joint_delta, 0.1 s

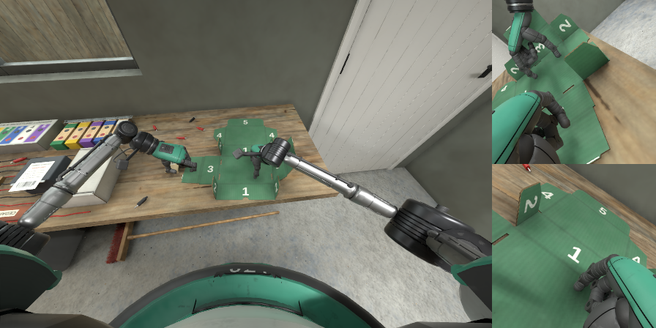R joints 40 30 -62 100 21 -66 57, 486 -22 17, -1 14 -99, 99 13 0, 49, tips 15 1 124, 14 87 125, 6 44 74, -10 40 66, -21 39 60. L joints 28 46 -28 84 93 -80 -78, 445 240 26, 0 -10 -100, -3 99 -10, 32, tips 16 -14 108, 16 -79 109, 6 -44 74, -10 -40 66, -22 -39 60. Torso joints 334. Base. Head 1 50. Camera 91 1 534, 62 1 -79, 2 -100 0

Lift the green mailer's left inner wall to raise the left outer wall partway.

R492493490469503517493504t500500500i502511500m500500500r500500500l500500500 L505478488456489504464499t500500500i499500500m500500500r500500500l500500500 T499 B500500500 E500500
